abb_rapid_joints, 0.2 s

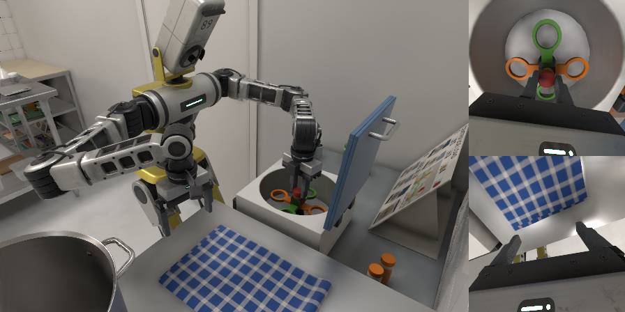R joints 87 68 -73 113 -85 104 -125, 390 -311 217, 0 0 -100, -17 -98 0, 110. L joints 84 14 -81 74 82 -95 136, 505 36 141, 0 0 -100, 97 -23 0, 31. Torso joints 401. Base. Camera 837 -663 714, -55 66 -51, 78 63 -3
T_ROB_R: MoveAbsJ [87.2,68.3,-72.6,112.5,-85.1,104.3,-125.4], vmax, fine, tool0;
T_ROB_R: g_MoveTo 110.0;
T_ROB_L: MoveAbsJ [83.9,13.7,-81.3,74.0,82.4,-95.4,136.2], vmax, fine, tool0;
T_ROB_L: g_MoveTo 30.6;
Set_torso [400.6];
Set_base [0.0,0.0,0.0];

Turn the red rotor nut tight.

T_ROB_R: MoveAbsJ [87.4,68.3,-72.4,112.5,-85.0,104.5,-125.3], vmax, fine, tool0;
T_ROB_L: MoveAbsJ [85.3,13.9,-83.3,74.4,84.1,-94.3,116.8], vmax, fine, tool0;
T_ROB_L: g_MoveTo 0.0;
Set_torso [398.9];
Set_base [-0.1,0.0,0.0];
